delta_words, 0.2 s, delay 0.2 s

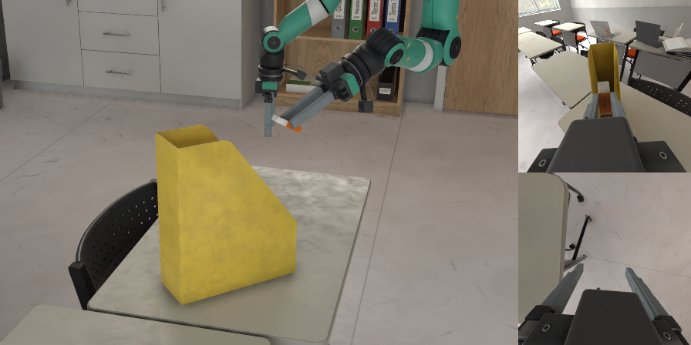R 40 706 2007, -1 100 0, 12 0 99, 80. L 69 472 1389, -76 47 -45, -51 0 86, 21. Base. Camera 1500, 1 39 92, 100 -1 0

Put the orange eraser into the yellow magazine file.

R right 1 down 51 tipaway 0 L down 53 close 21 B500500500
